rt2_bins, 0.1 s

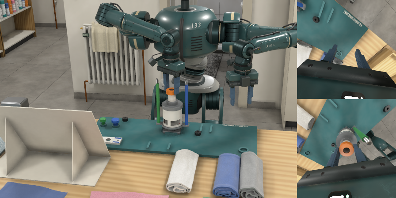R 427 3 197, 0 0 -100, -58 -82 -1, 43. L 440 275 167, 1 0 -100, -35 94 0, 56. Base. Camera 2061 303 886, -89 -22 -40, -22 98 -4

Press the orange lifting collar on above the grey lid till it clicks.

0 128 128 128 128 128 128 130 128 128 128 128 128 128 125 128 128 128
